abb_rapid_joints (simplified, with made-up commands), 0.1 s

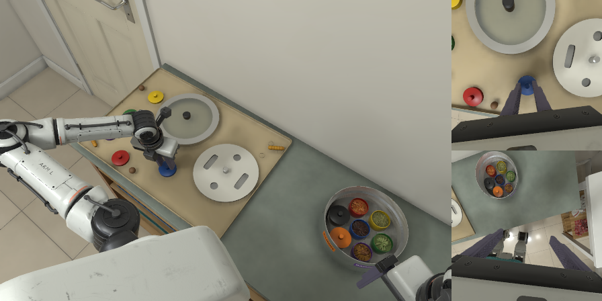R joints 119 31 -79 88 -64 115 -114, 416 -145 1155, 0 0 -100, 0 -100 0, 128. L joints 71 123 -90 130 81 -67 54, 216 516 839, 9 9 -99, 69 -72 0, 30. Torso joints 318. Base. Camera 155 -80 1808, 22 48 -85, 89 -46 -3
T_ROB_R: MoveAbsJ [118.7,30.7,-78.8,88.4,-63.7,115.0,-113.8], v10, fine, tool0;
T_ROB_R: g_MoveTo 128.0;
T_ROB_L: MoveAbsJ [71.3,122.5,-89.7,130.2,81.3,-67.4,54.0], v10, fine, tool0;
T_ROB_L: g_MoveTo 30.4;
Set_torso [318.3];
Set_base [0.0,0.0,0.0];

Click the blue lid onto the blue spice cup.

T_ROB_L: MoveAbsJ [71.0,122.1,-90.7,130.0,80.5,-66.3,54.3], v50, fine, tool0;
Set_base [-0.2,0.0,0.0];
